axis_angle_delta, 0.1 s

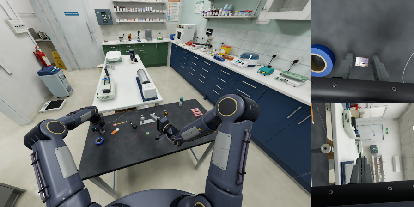R 536 -30 1036, 80 60 0, -1 0 100, 0. L 597 374 832, 0 0 -100, 100 -1 0, 38. Base. Camera 58 -7 1540, 77 -7 -64, -9 -100 0

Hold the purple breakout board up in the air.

right position: 0.0 0.0 0.0
left position: 0.0 0.0 -0.1; rotation: -0.55 0.80 -0.24 0.2; gripper: 0.0
base: 0.0 0.0 0.0
